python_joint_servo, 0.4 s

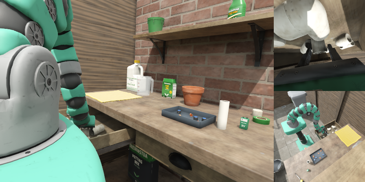R joints -49 21 -13 33 3 -22 16, 360 481 52, 38 66 -65, -87 50 0, 55. Torso joints 389. Camera 38 -310 398, 64 75 -16, 77 -64 4
arm.servo_j([-0.863, 0.375, -0.234, 0.572, 0.057, -0.384, 0.282])
arm.gripper.move(0.055)
torso.move(0.389)

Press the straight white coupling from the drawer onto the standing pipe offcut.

arm.servo_j([-0.861, 0.374, -0.235, 0.573, 0.055, -0.384, 0.283])
arm.gripper.move(0.004)
